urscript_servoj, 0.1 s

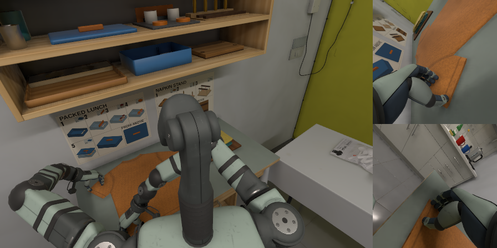R joints 109 -17 64 94 19 -11 -78, 276 231 13, 0 0 -100, -33 94 0, 34, tips 13 16 104, 18 62 105, 3 62 105, -10 63 102. L joints 119 56 22 69 10 -46 -107, 538 430 14, 5 3 -100, -56 83 0, 42, tips 13 -12 104, 18 -66 106, 3 -67 105, -10 -67 102. Torso joints 664. Base. Camera -189 36 800, 83 -9 -55, -14 -99 -6
servoj([1.8961, -0.3025, 1.1175, 1.6373, 0.3384, -0.1944, -1.3690]) # right
rq_move(149) # right
set_thumb([0.013, 0.016, 0.104]) # right
set_index([0.018, 0.062, 0.105]) # right
set_middle([0.003, 0.062, 0.105]) # right
set_ring([-0.010, 0.063, 0.102]) # right
servoj([2.0774, 0.9704, 0.3848, 1.2048, 0.1831, -0.7982, -1.8594]) # left
rq_move(122) # left
set_thumb([0.013, -0.012, 0.104]) # left
set_index([0.018, -0.066, 0.106]) # left
set_middle([0.003, -0.067, 0.105]) # left
set_ring([-0.010, -0.067, 0.102]) # left
set_torso([0.664])
set_base([0.000, 0.000, 0.0000])

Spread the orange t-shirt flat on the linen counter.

servoj([1.8905, -0.3030, 1.1118, 1.6332, 0.3366, -0.1965, -1.3736]) # right
rq_move(160) # right
set_thumb([0.013, 0.020, 0.104]) # right
set_index([0.018, 0.059, 0.105]) # right
set_middle([0.003, 0.060, 0.105]) # right
set_ring([-0.010, 0.059, 0.102]) # right
servoj([2.0639, 0.9662, 0.3883, 1.1982, 0.1798, -0.7966, -1.8571]) # left
rq_move(134) # left
set_thumb([0.012, -0.016, 0.104]) # left
set_index([0.018, -0.063, 0.106]) # left
set_middle([0.003, -0.064, 0.105]) # left
set_ring([-0.010, -0.064, 0.102]) # left
set_base([0.000, 0.000, 0.0003])
